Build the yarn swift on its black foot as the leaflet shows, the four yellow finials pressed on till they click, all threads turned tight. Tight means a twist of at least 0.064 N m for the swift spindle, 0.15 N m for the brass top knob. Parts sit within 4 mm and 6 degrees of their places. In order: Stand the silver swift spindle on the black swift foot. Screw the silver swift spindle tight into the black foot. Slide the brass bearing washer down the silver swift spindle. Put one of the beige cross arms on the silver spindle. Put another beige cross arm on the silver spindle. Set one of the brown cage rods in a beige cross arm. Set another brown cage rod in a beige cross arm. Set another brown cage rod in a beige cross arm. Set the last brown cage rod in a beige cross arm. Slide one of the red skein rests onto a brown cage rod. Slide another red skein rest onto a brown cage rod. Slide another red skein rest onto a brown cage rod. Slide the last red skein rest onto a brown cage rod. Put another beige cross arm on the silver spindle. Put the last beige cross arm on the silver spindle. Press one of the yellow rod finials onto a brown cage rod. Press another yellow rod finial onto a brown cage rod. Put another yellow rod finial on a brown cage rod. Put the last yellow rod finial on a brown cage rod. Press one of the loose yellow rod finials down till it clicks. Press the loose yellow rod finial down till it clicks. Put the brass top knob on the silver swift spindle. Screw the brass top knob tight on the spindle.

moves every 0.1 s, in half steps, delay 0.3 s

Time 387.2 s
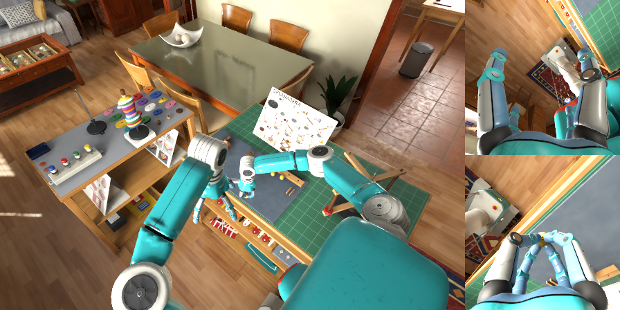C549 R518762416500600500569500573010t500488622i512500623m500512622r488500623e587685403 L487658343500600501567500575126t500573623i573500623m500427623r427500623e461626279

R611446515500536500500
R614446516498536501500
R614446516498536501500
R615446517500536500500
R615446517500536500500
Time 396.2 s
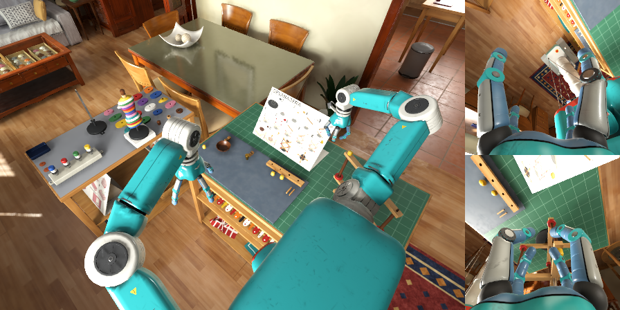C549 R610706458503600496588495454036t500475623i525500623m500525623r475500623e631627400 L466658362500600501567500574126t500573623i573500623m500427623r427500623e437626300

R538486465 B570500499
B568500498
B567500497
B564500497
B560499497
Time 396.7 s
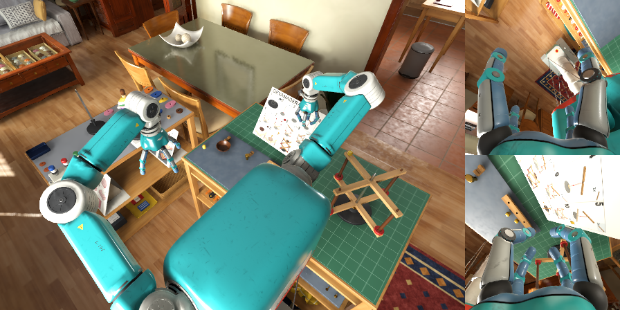C549 R586706480503600496588495452036t500475623i525500623m500525623r475500623e611622414 L441658386500600501568500574126t500573623i573500623m500427623r427500623e414623319

B555499496
B548499500
B541499504
B533499504
B525499503
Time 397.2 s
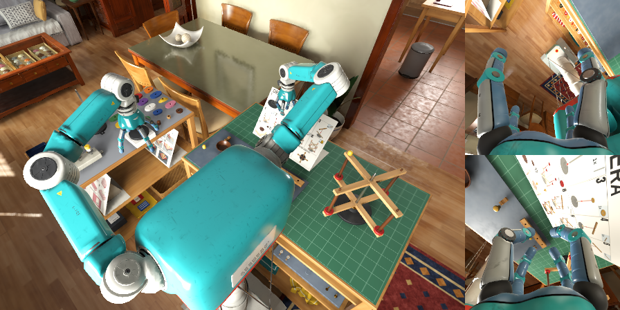C549 R563707502504600495587494451036t500475623i525500623m500525623r475500623e587626438 L417659411500600500569500573126t500573623i573500623m500427623r427500623e390625345

B516499503
B508499503
hold
hold
hold
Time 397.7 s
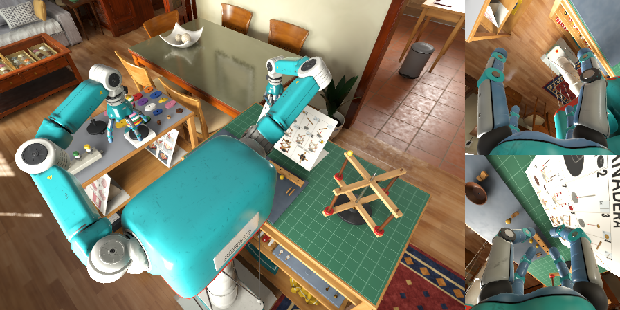C549 R550707514503600495587495452036t500475623i525500623m500525623r475500623e574627452 L405659422500600500568500573126t500573623i573500623m500427623r427500623e377626357

hold
hold
hold
hold
hold
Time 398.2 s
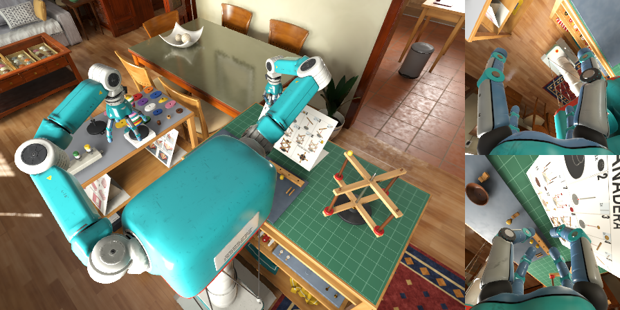C549 R551707513503600495587495452036t500475623i525500623m500525623r475500623e573627452 L405659421500600500568500573126t500573623i573500623m500427623r427500623e377626357

hold
R481508498500492500500
R461520495501484502500
R438532494501474502500
R419542492501468502500
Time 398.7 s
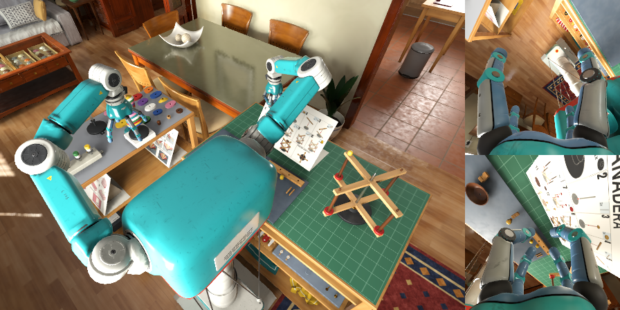C549 R551707513503600496588495452036t500475623i525500623m500525623r475500623e573627452 L406658420500600500568500573126t500573623i573500623m500427623r427500623e378626357

R406550492501462502500
R400554493501460502500
R399554491501460502500
R396554490501458502500
R396554490501458502500
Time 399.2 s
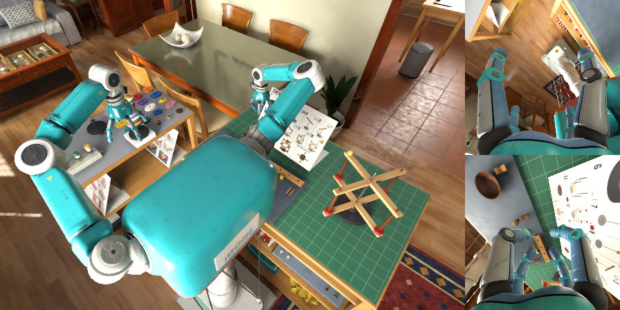C549 R533717511503600497597496476036t500475623i525500623m500525623r475500623e571635459 L406658420500600501568500573126t500573623i573500623m500427623r427500623e378626357

R399554491501458502500
R399554491501458502500
R396554490502458504500
R398554490502458504500
R398554490501458502500e417560527
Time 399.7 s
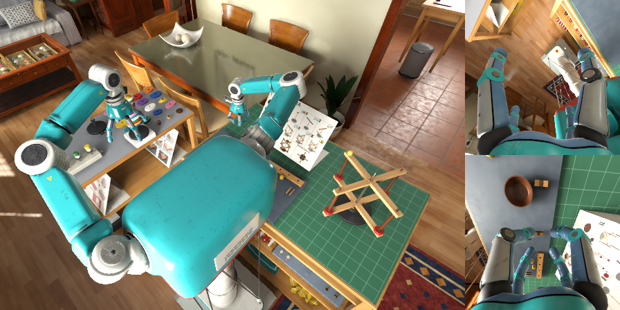C549 R505733509503600498599498515036t500475623i525500623m500525623r475500623e560654472 L406658420500600501568500573126t500573623i573500623m500427623r427500623e378626357

R398554490503458501500e410558522
R399554491504460503500e412554514
R403556491501460502500
R413550493501464502500
R443548493501476502500
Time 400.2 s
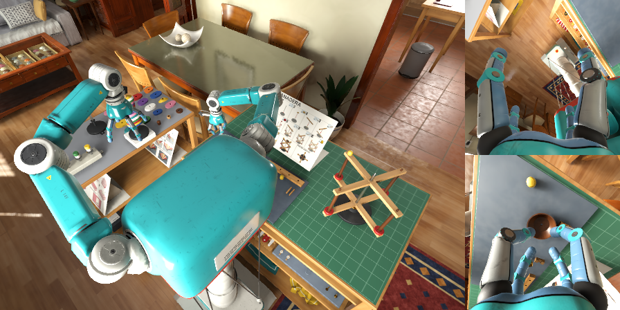C549 R474750506501600499583499556036t500475623i525500623m500525623r475500623e534675481 L406658420500600501568500573126t500573623i573500623m500427623r427500623e377626357

R473544496501488502500
R494526496
hold
R500496500
R500496500
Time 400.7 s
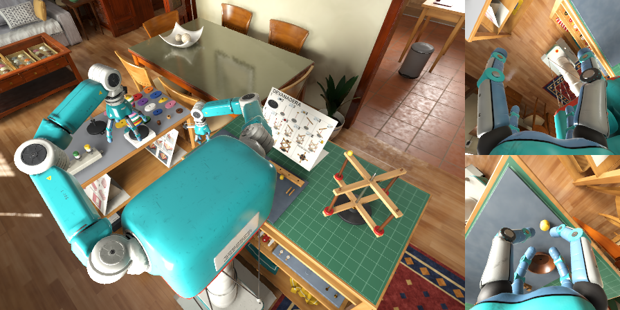C549 R457764504500600500568500573036t500475623i525500623m500525623r475500623e520684479 L406658420500600500569500573126t500573623i573500623m500427623r427500623e377626357

hold
hold
hold
hold
R502496499
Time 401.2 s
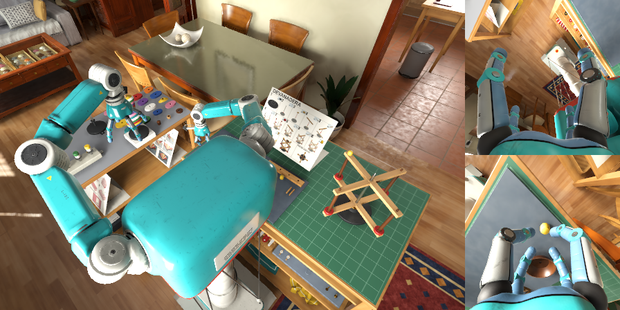C549 R457764504500600500568500573036t500475623i525500623m500525623r475500623e520684479 L406658420500600500569500573126t500573623i573500623m500427623r427500623e377626357

R502492499
hold
hold
hold
R501512502
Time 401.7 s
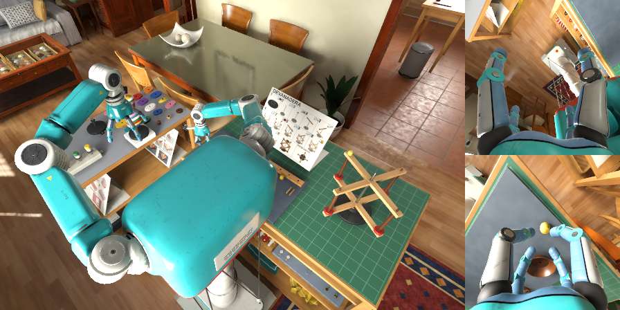C549 R457764504500600500568500573036t500475623i525500623m500525623r475500623e520684479 L406658420500600500569500573126t500573623i573500623m500427623r427500623e377626357

R500526504
R500530504
R500526504
R501522502
R502520499
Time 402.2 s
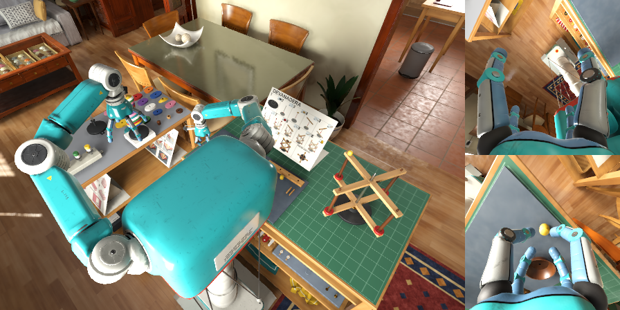C549 R457767505500600500568500573036t500475623i525500623m500525623r475500623e519685479 L406658420500600500569500573126t500573623i573500623m500427623r427500623e377626357

R502516499
R502510499
R501506497
R501504497
hold
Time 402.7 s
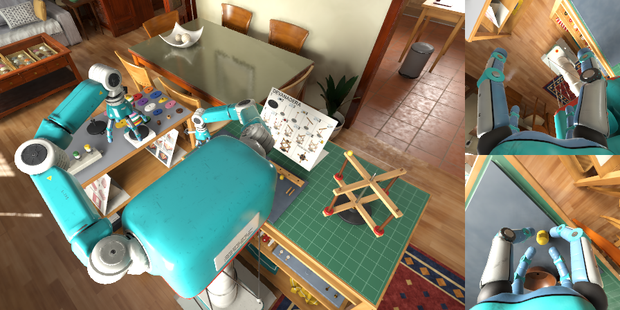C549 R457773506500600500568500573036t500475623i525500623m500525623r475500623e516689477 L406658420500600500569500573126t500573623i573500623m500427623r427500623e377626357

hold
hold
Rt500505500i495500500m500496500r505500500
hold
Rt500505500i495500500m500496500r505500500
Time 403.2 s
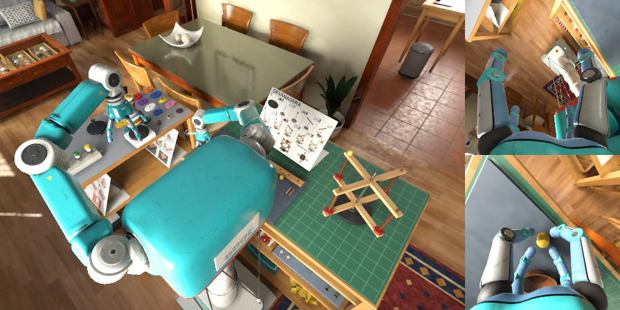C549 R457775505500600500568500573036t500475623i525500623m500525623r475500623e516690477 L406658420500600500569500573126t500573623i573500623m500427623r427500623e377626357

Rt500505500i495500500m500496500r505500500
Rt500505500i495500500m500496500r505500500
Rt500505500i495500500m500496500r505500500
Rt500505500i495500500m500495500r505500500
Rt500505500i495500500m500495500r505500500
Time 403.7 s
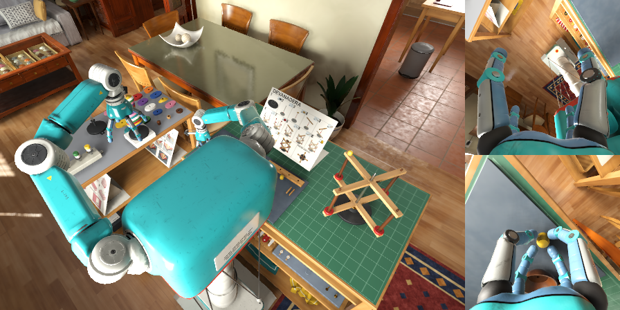C549 R457775505500600500568500573026t500481623i519500623m500521623r481500623e516690477 L406658420500600500569500573126t500573623i573500623m500427623r427500623e377626357

Ri497500500m500495500
Rt500505497i492500496m500493497r508500496
Rt500513492i480500488m500481489r520500488
Rt500520486i471500479m500472480r529500479
R500484500t500521486i470500478m500471479r530500478
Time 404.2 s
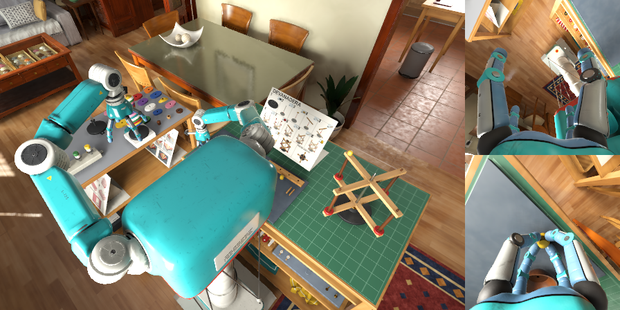C549 R457775505500600500568500573016t500487624i515500624m500516624r485500624e516690477 L406658420500600500569500573126t500573623i573500623m500427623r427500623e377626357

R502460499
R507438496500506500500t500519487r528500479
R518428491500516500500
R535422484500530500500
R552414478500546500500
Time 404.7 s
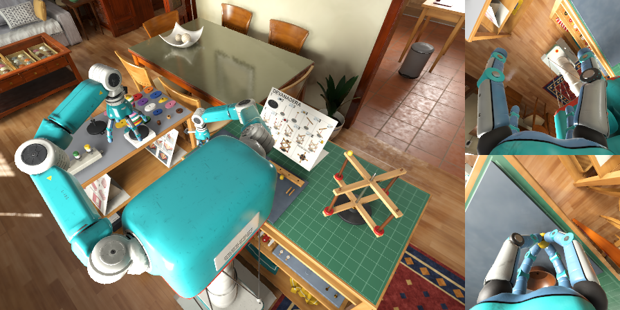C549 R457771506500600500568500573012t500489622i513500623m500515623r488500623e517688478 L406658420500600500569500573126t500573623i573500623m500427623r427500623e377626357

R563406474500558500500
R569400471500562500500
R569400471498562501500
R570400471498564501500
R569402469498564501500
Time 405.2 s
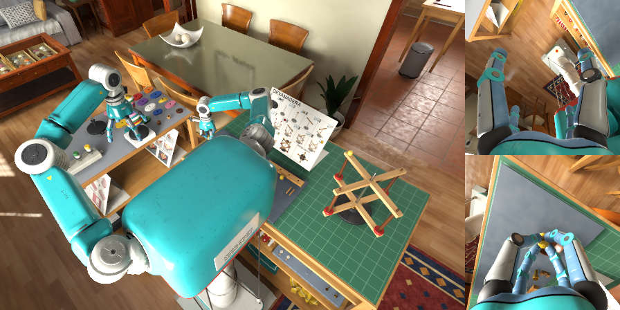C549 R468749501500600501589500546012t500489622i513500623m500515623r488500622e534674481 L406658420500600500569500573126t500573623i573500623m500427623r427500623e377626357

R568400470498564501500
R565406473498560501500
R558416477500552500500
R546432481499542498500
R533450485497532499500m500471479
